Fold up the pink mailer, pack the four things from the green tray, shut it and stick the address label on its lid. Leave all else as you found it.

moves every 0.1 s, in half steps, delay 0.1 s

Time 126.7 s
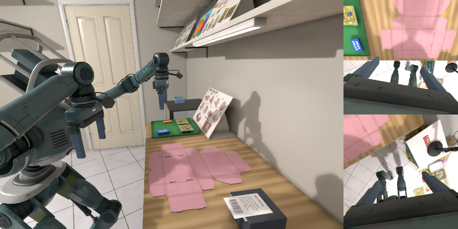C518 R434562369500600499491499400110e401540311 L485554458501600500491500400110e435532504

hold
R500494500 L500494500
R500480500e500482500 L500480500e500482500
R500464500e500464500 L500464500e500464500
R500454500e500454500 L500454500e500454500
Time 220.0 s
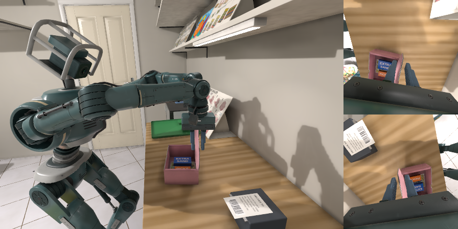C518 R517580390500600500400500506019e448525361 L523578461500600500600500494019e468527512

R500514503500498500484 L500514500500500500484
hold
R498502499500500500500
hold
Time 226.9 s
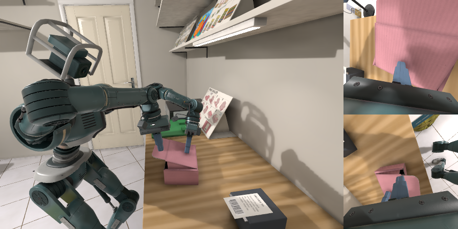C518 R483586403516599499401516506000e434520341 L510603426477588459501542591000e472544504

R490528564501500506500 L516500499
R490534560501500506500 L532494504504500495500
R488540553501500506500 L548490508507498488500
R490532537 L549492511508498486500
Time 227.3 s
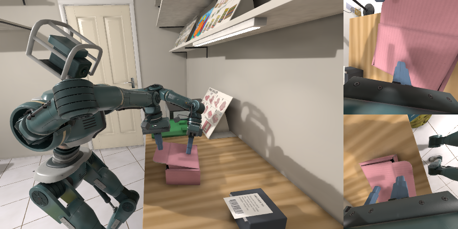C518 R481592416511599499401511506000e442521351 L513603426478589460501542591000e472545501

R495516516 L540496510508498486500
L527498507507498490500
L512500504504500495500
hold
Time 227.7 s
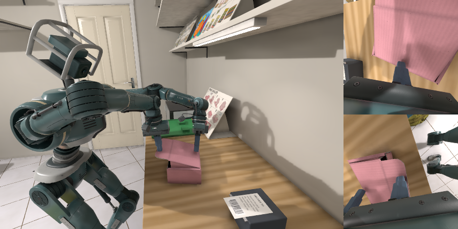C518 R480597421510599499401510506000e445522355 L521602428487593465503536593000e472544497

L500500500
hold
hold
R498476499 L510492500500504500500
R503452500 L521488498500508500500
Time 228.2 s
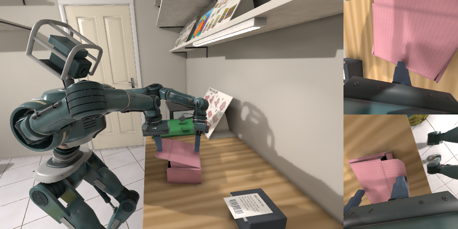C518 R480597421510599499401510506000e445522355 L522602428487593465504536593000e472544497

R526442505501504496500 L517498497
R545452506499508492500 L508510499500504500500
R533494509499508494500 L504510501
R508536509502504501500
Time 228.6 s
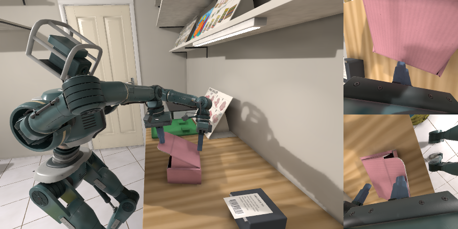C518 R485586422513599499401513509000e443518357 L525601428486593465508536593000e472546490

R489556504501502506500e512518507
R482552501500500507500
R484532501
hold
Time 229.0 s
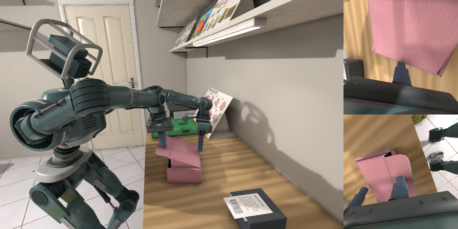C518 R484595423510599499401510511000e446522358 L525602428486593465508536593000e472546490

hold
hold
R500502500 L500508500
R499502502 L499516502
R497504500 L499520502
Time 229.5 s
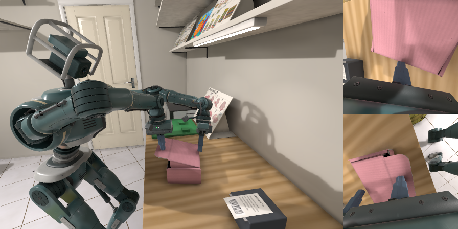C518 R483596423510600499401510510000e446522358 L525602428486593465508536593000e472546490

R497508500 L500520500
R497516500500502503500 L501518498
R494526501 L501518498
R494540501501500506500
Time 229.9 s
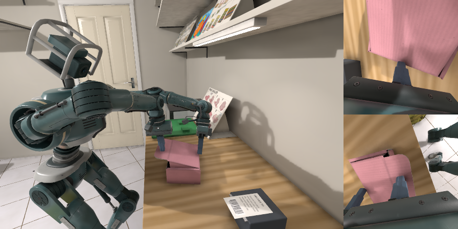C518 R483598423509600499401509511000e447523358 L525606428486593465508536593000e472548490

R494550501501500508500 L501516498
R494552501501500508500
R489550502501500508500
R486548502501500508500
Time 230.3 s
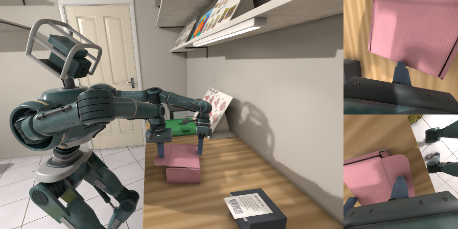C518 R481608423504600500401504511000e449529359 L525606428486593465508536593000e472548490

R479556502500500513500
R479560502500500513500
R488552499501500508500
R494540498
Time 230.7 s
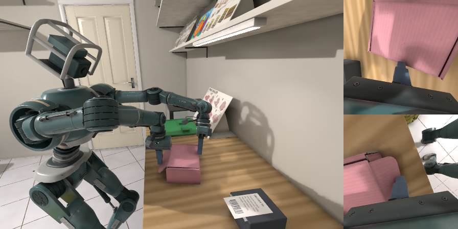C518 R478616424499600500401499511000e450534360 L525606428486593465508536593000e472548490

R500524497
R510500497498500499500
R514478498500500497500
R518464499501500496500e494474501
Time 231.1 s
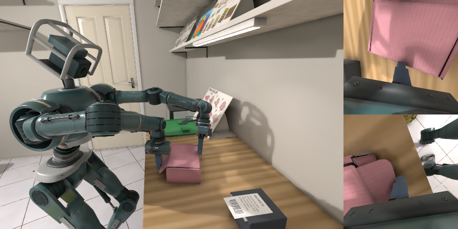C518 R477621424497600500401497511000e451537360 L525606428486593465508536593000e472548490

R521458498500500493500
R524456498500500490500 L496514499
R527456497500500490500
R530462497500502487500 L496514499
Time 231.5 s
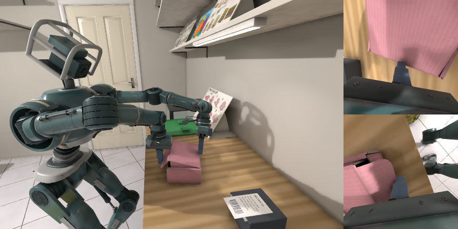C518 R479613423501600500401501510000e450532360 L526606428486593465508536593000e472548490

R532470497499502484500 L496514499
R534484498499500484500
R532496497498500486500
R524510498498500489500
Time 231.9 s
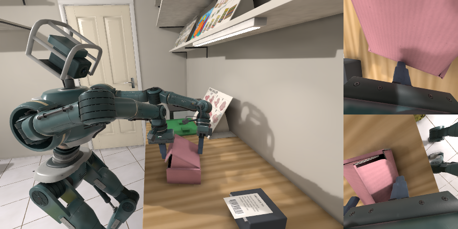C518 R485607423510600499401510511000e449528359 L525605428486593465508536593000e472548490

R517518497499502492500
R510516500
R508510499501500498500
hold
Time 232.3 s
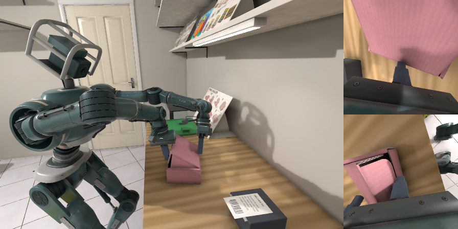C518 R487609423515599498402515511000e449528360 L525605428487593465508536593000e472548490

L498514499
hold
R508508499
R503502500
R496494499
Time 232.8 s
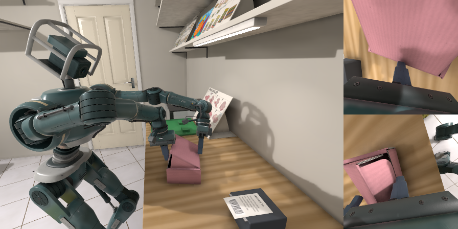C518 R487609423515599499402515511000e449529360 L525605428486593465508536593000e472548490

R496486499
R503480500
R511486498
R516494499
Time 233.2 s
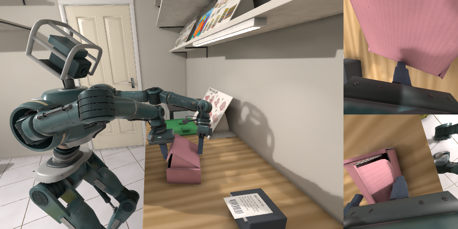C518 R486607423515599499402515511000e448527359 L525605428486593465508536593000e472548490

R517498497
R517502497
R513508500
R508514499
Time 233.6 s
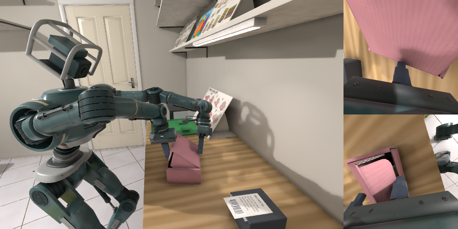C518 R488607422515599499402515511000e449528360 L525605428486593465508536593000e472548490

R503516500
R500516500
hold
R498514499
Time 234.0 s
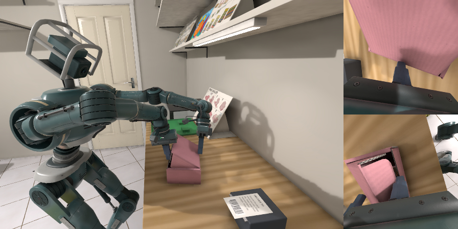C518 R489608422516599499402516511000e449529360 L525605428486593465508536593000e472548490

hold
hold
L498502499
L495488496
L484472491501502506500
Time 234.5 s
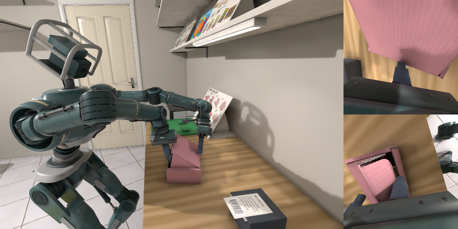C518 R489608422516599498402516511000e449529360 L525605428486593465508536593000e472548490

L475460487500502507500
L463466490497502508500e502466524
R500514500500500500500 L456480495497500508500e502474541
R500514500499500494500 L464500501496500509500e502494534
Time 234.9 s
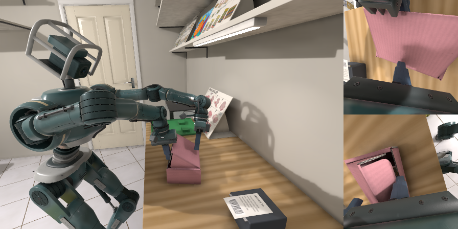C518 R489608422516599498402516511000e449529360 L520598426482592465508537593000e472543493

R500514500500500490500 L480514500494502508500
R498514499500500487500 L489522502494502508500
R498514499499500484500e498488506 L492520501495500506500
R498514499497500483500 L492524501
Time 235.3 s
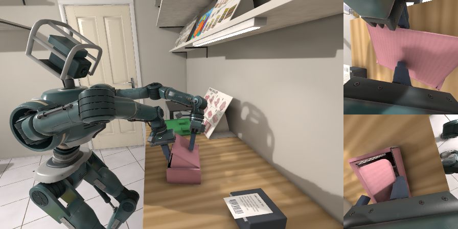C518 R489608422524597498404524511000e448527360 L515599426477589461506541591000e472543498

R496510499499500484500 L490530500500502503500
R480498500500500490500 L490532500
R462480497500500493514 L489532502
R462456477500502490512 L492532501503502502500
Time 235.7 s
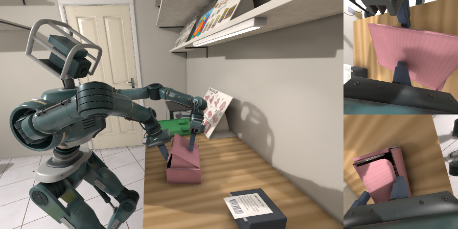C518 R486609423534594496407534510000e448524360 L514599426476588459505543590000e472544499

R466440452498502486525 L492536501
R476440438499502484500 L489542504
R488446432499502484518 L490546507
R507456423499500484500e436482428 L488544506
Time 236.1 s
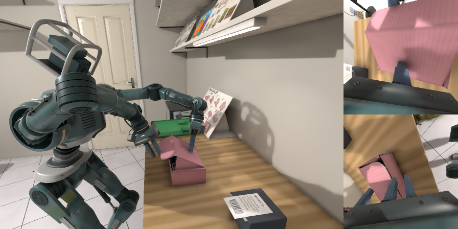C518 R476599415541591496409541509023e440517351 L514600426477588458505545589000e472544499

R520468415497496483504e435494427 L486528505
R535484412497494483500e437514426 L483496517
R549494410500492483500e440536426 L470472530
R563502405500490483500e443560426 L455476537
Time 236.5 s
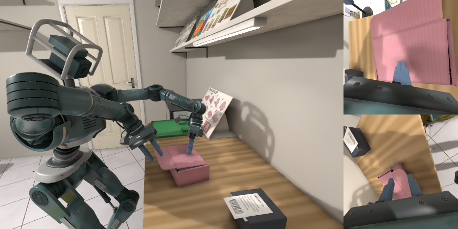C518 R480592398552586497415552507036e426516335 L511604427475588460505543590000e472545502

R570506402499490482500e445570430 L447496535
R573508402500490480500 L463526523
R574508403500488480503e452560457 L484544508
R573510402500488480500 L496542502
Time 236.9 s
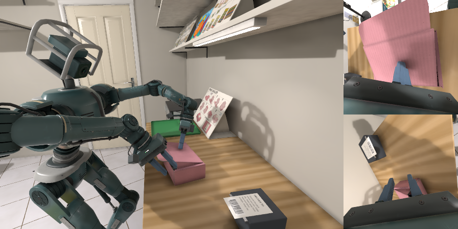C518 R494593377563578502422563500036e414529321 L502602434476588460506542590000e471541515

R573510402500490480500 L499532502
R572508409500490483500
R574512420500490483500
R575524446500494487500e527524507
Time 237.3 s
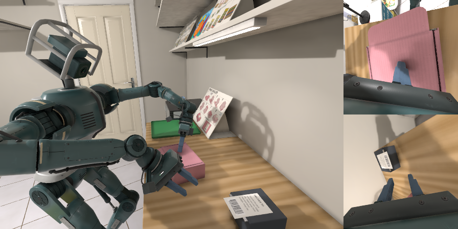C518 R510595357572569508431572494039e408537316 L502605434476588459506543590000e471543515

R572534473500496493500
R561534495
R546526504
R527514507
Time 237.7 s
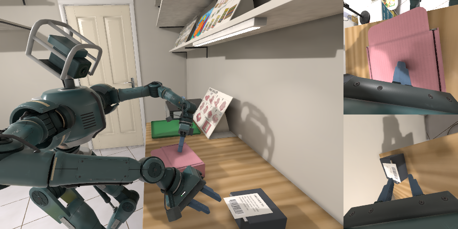C518 R524601348576564510436577491039e415541319 L502605434476588459506543590000e471543515

R511506506
hold
hold
hold
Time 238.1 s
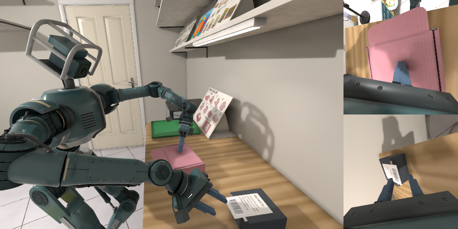C518 R527603349576564510437577491039e419542321 L502605434476588459506543590000e471543515

hold
hold
R504504501
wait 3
R477494518498498509494
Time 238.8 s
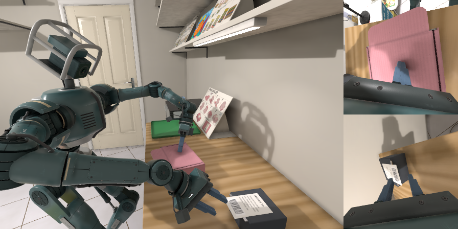C518 R527603349576564510437577491039e419542321 L502605434476588459506543590000e471543515

R451482536497496518483
R430470555493494527500
R412466572492492534485e483454500
R410468585493490537500
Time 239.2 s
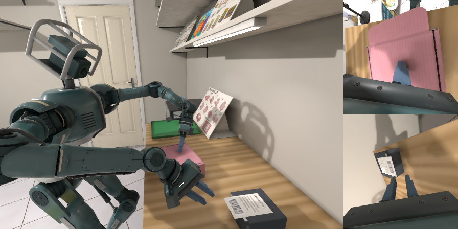C518 R518599356568573510428569488022e416538320 L502605434476588459506543590000e471543515

R418474594493490537495
R433482604492490534500
R441488613493488532493
R446494620493488532500e564458562
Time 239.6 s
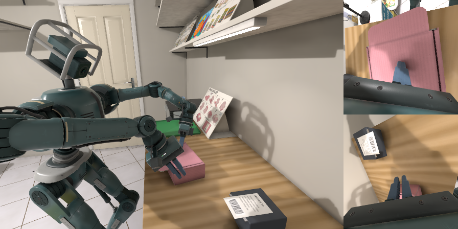C518 R500593376547588510415548479007e418529323 L502605434476588459506543590000e471543515

R449500619495490531500e565456573
R452514616495494526500e564472575 L500514503
R452530609495496521500 L503502502
R457536588497496515500 L506484502504498501500
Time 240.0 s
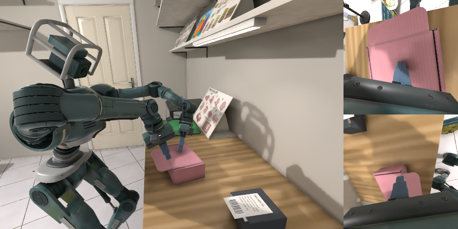C518 R489593401526596508408527472000e432521338 L502605434476588459506543590000e471543515

R468530563498498509500 L512468504503490500500
R482518534501500506500 L523460502504474495500
L539468501505458494500
R500502500500500500500 L556490502505450496500
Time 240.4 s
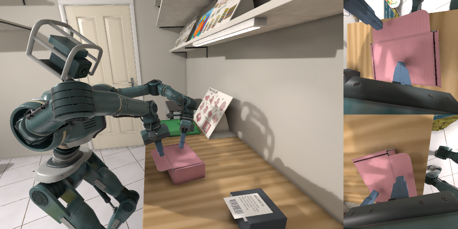C518 R482599416518598506407519470000e440521348 L505600435480589459498541591000e470539516

L563512502504452498500
L556522509508468493500
L538522513511484488500
L519512511
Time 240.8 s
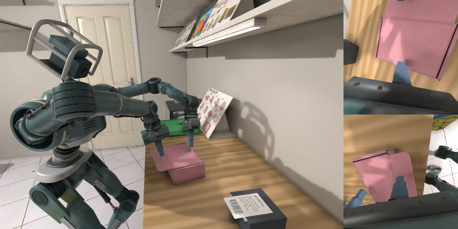C518 R482600416518598506407519470000e440521349 L517600436497591459470538588000e470537514

R500500500 L506504505502500497500
hold
hold
hold
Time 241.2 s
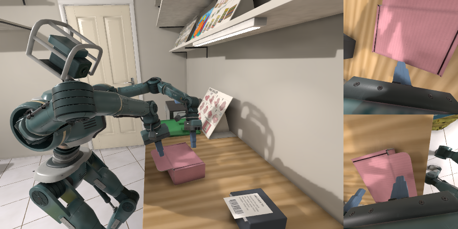C518 R482599416518598506407519470000e440521349 L519602437501593463470536588000e470536513

hold
L498500499
R498498499
L498500499
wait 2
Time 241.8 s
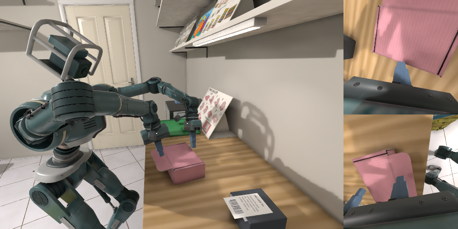C518 R482599416518598506407519470000e440521348 L519602437501593462470536588000e470536513

hold
R499506504499500504500 L500510500
R498514506498500509500 L500518503
R498520506497500510500 L500522503
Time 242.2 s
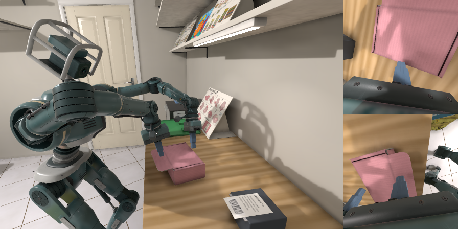C518 R481600416516599506406517470000e441521349 L519603437501593463470536588000e470536513

R499524502496500512500 L499520502
R496526499495500514500 L498518499
R497530498496500512500 L500518500
R497536498497500510500 L500518500
